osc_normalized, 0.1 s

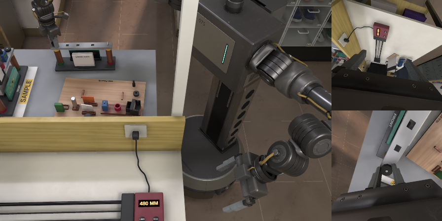R 546 -613 153, 1 0 -100, -9 100 0, 29. L 498 454 383, 47 -33 -82, 57 82 0, 110. Base. Camera 867 605 1226, -38 -44 -81, -79 61 4

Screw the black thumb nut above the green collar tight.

[0.000, 0.000, 0.000, 0.000, 0.000, 0.000, 0.27, 0.000, 0.000, 0.000, 0.000, 0.000, 0.000, -1.00, 0.000, 0.000, 0.000]
